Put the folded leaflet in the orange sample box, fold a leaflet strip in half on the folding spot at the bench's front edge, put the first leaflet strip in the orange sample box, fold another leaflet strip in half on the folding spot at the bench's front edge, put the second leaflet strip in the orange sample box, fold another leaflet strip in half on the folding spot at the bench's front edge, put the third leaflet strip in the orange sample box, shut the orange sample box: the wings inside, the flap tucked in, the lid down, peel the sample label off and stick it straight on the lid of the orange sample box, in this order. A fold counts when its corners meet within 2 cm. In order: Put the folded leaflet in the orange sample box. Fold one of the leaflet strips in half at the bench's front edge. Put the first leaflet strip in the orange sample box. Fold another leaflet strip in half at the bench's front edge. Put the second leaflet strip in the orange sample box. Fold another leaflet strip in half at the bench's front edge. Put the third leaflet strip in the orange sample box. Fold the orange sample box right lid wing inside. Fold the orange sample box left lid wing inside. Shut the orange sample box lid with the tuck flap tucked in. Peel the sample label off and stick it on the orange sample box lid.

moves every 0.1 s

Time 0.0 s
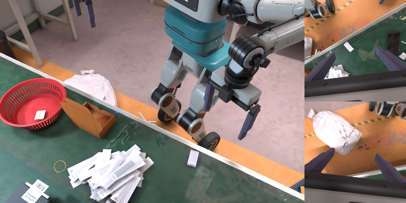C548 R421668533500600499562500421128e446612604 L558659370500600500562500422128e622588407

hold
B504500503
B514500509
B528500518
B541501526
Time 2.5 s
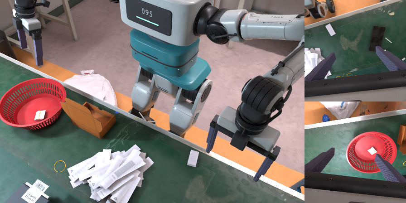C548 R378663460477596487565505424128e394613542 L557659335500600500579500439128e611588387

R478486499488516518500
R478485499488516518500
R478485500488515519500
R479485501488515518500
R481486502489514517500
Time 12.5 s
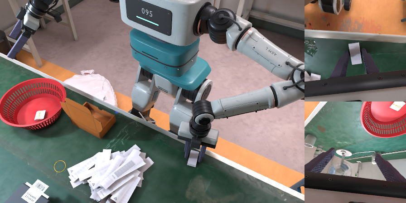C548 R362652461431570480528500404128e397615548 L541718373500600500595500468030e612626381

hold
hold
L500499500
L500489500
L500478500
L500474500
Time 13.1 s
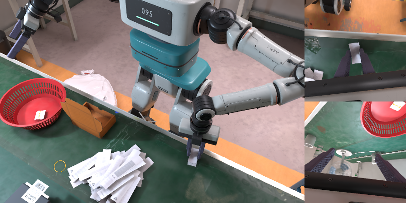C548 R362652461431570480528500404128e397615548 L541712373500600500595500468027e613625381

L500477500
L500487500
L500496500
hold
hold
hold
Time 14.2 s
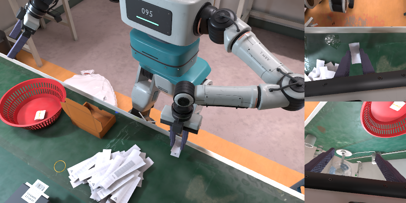C548 R362652461431570480528500404128e397615548 L523704379498600497592500461027e601629373

L451493516497506501500e448509476
L451494516497506502500
L451495517498506502500
L452495518498504501500
L452496519498503501500
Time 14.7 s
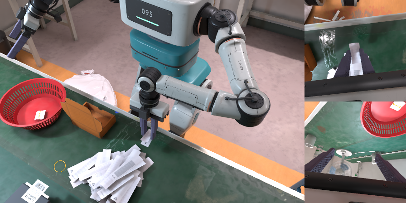C548 R362652461431570480528500404128e397615548 L499702388496600492588499452027e570634364

L452497521499503501500
L453498521
L453499522500501501500
L454499523
L454499523
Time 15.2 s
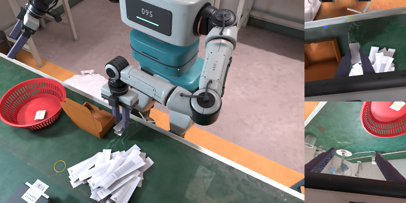C548 R362652461431570480528500404128e397615548 L470700401496600491586499450027e540637367

L454499522
L454500522
L456500522
L464499518
L475499512
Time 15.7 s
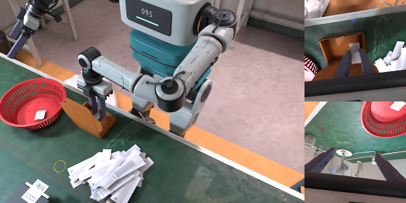C548 R362652461431570480528500404128e397615548 L448700412496600491586499450027e516636379

L487500505
hold
hold
hold
L501509499
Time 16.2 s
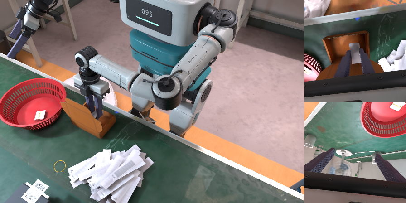C548 R362652461431570480528500404128e397615548 L446700413495600491586500450027e514636380

L502518499
L502521498
L501520498
L500520498
L499519499
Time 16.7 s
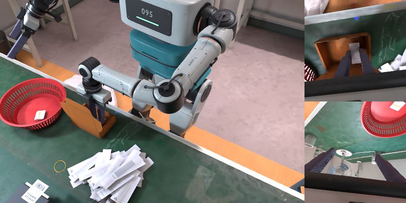C548 R362652461431570480528500404128e397615548 L447711412495600491586500450027e515641381

L499517499
L500514499500501500513
L500508499
hold
hold
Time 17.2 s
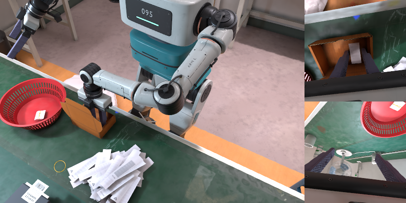C548 R362652461431570480528500404128e397615548 L446717411495600492586500449040e516643382

L500498500
L501486502
L502472503
L507461502e503487493
L515458498500500500508e509485488
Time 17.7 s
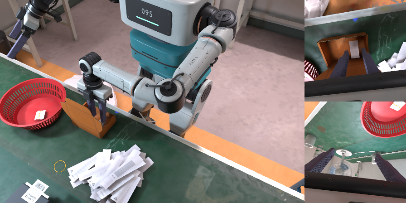C548 R362652461431570480528500404128e397615548 L449703412495599491586500449040e516639380

L529471488501500499500
L540488477
L544497471502500499500
L543499467502502498500
L535500461502505497500
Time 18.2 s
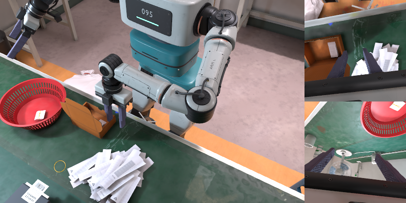C548 R362652461431570480528500404128e397615548 L470697398496600494585500447048e536635368

L525501455502508497500
L516501450502511498500
L510501447502513498500
L507500447502513498500
L506500450502513498500
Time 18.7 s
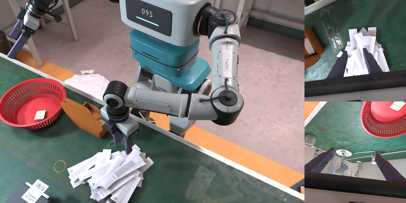C548 R362652461431570480528500404128e397615548 L477698370499600499571500430048e552632363

L505500459501510498500
L504500470500507499500
L502500485500504500500
hold
L499500500
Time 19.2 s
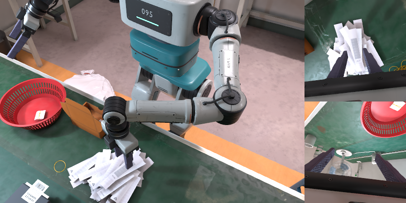C548 R362652461431570480528500404128e397615548 L478698359500600501564501423048e553630363

hold
L501501501499500499493
L507506506499499499500
L513510512500498500500
L517513515500497500500
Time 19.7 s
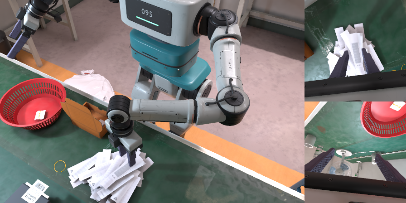C548 R362652461431570480528500404128e397615548 L482701363500600500566500425041e556631363

L519515516500497500500
L517516515
L514516513501498500500
L509516508
L504516503
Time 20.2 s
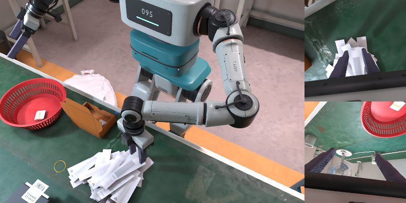C548 R362652461431570480528500404128e397615548 L489709369500600500568500427041e564635363

L500516500500500500500
L500514500
L500508500
hold
hold
L500500500500500500487
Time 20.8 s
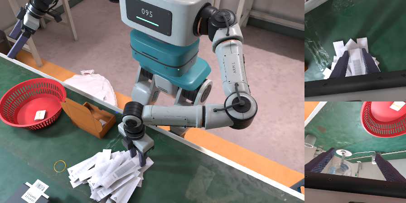C548 R362652461431570480528500404128e397615548 L489714369500600500568500427041e563638364

hold
hold
hold
hold
hold
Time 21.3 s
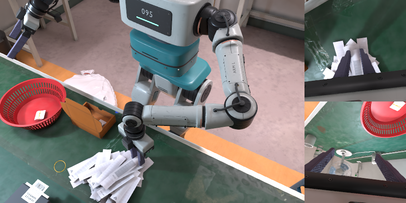C548 R362652461431570480528500404128e397615548 L489714369500600500568500427029e563638364

L500498500
L500491500
L500483500
L500478500
L500478500
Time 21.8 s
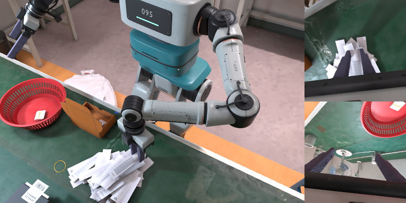C548 R362652461431570480528500404128e397615548 L489708369500600500568500427029e564635363

L500480500
L500483500
L499489500
hold
hold
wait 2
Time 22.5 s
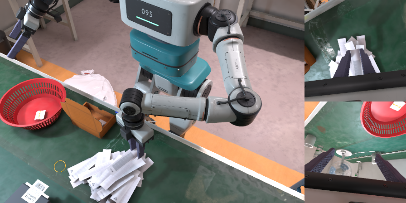C548 R362652461431570480528500404128e397615548 L489700369500600500568500427029e564632363

L514500499500497500500
L529499499500495500500
L541498498500493500500
L548499498500491500500
L552501498500491500500
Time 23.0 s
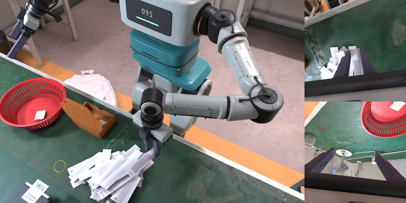C548 R362652461431570480528500404128e397615548 L506700368500600500576500435029e581631365

L552503498500492500500
L552507498501493499500
L551512498501493499500
L550516499500494499500
L547519499500495499500
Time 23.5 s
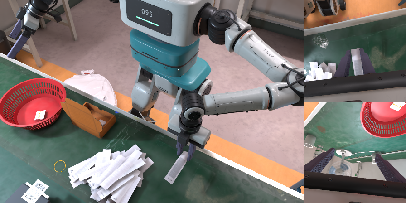C548 R362652461431570480528500404128e397615548 L534705367500600500584500446029e608626377

L538522498500496500500
L528524499
L516522499500499499500
L506519500500499499511
L500511500500500500500
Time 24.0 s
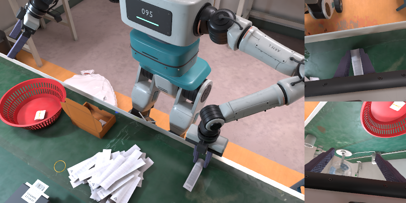C548 R362652461431570480528500404128e397615548 L547717367500600500586500449029e616624384

hold
hold
hold
hold
L499499499500500500530
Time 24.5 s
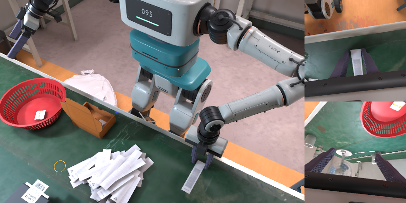C548 R362652461431570480528500404128e397615548 L547718367500600500586500449040e615624384

L497493496
L495488491
L491490483
L487494478
L486497478
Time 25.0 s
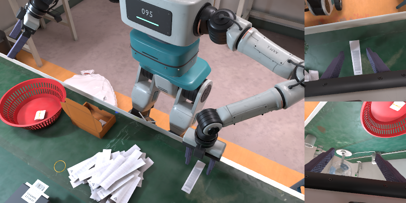C548 R362652461431570480528500404128e397615548 L544714362500600500586500449070e612625381

L489498481
L494499489
hold
hold
hold
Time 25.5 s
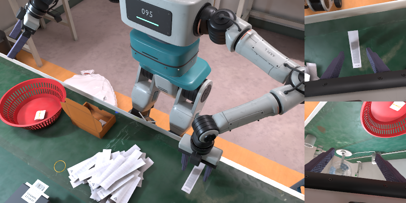C548 R362652461431570480528500404128e397615548 L540713355500600500586500449070e609627378

L500500500500495500536
L500500500500488500500
L499501499500481500500
L499501499500474500500
L499501499500467500500e499498499
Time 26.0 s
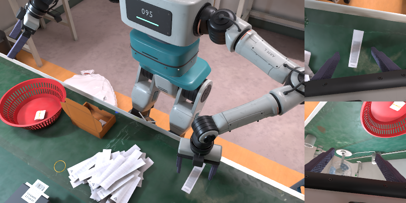C548 R362652461431570480528500404128e397615548 L540713355500600500597500475099e608627378

L499502499500462500500
L499501498499459500500
L500502498500458500500
L499501498500459500500
L499501498500460500500
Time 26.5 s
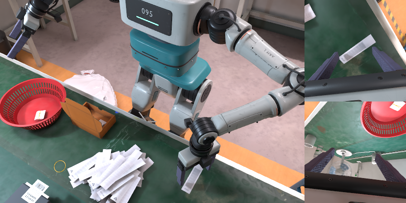C548 R362652461431570480528500404128e397615548 L539714354500600500583500556106e608628377

L499501499500464500500
L499502499500470500500
L499504499500480500500
L500507500500489500500
L500510500
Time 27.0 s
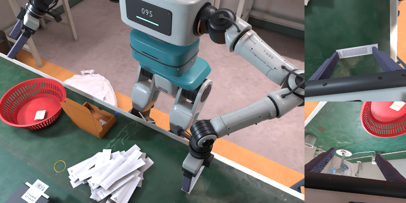C548 R362652461431570480528500404128e397615548 L539717353500600501554499584106e607629377

L500511500499499500460
L500507500499500500460
L501503501500500500490
L501504500500500500490
L501503500500500500490
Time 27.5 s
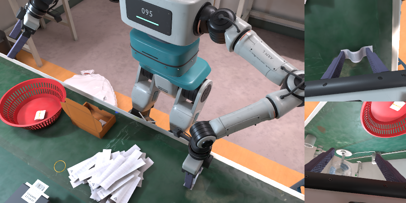C548 R362652461431570480528500404128e397615548 L539718353500600500553500585066e607630377

L501503500500500500490
L501503500500500500490
L501503500500500500493
hold
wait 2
L501499500
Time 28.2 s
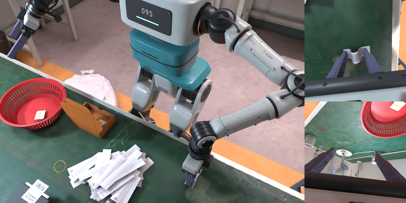C548 R362652461431570480528500404128e397615548 L539718353500600500553500585050e607630377

L501494500500500500540
L502490504500500500540
L504488508500500500540
L506489508500501500540
L505491507500501500540
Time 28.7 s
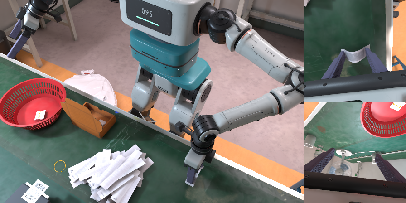C548 R362652461431570480528500404128e397615548 L540714356500600500553500585064e610627379

L503495505500500500540
L501498502500500500538
L500500500
hold
hold
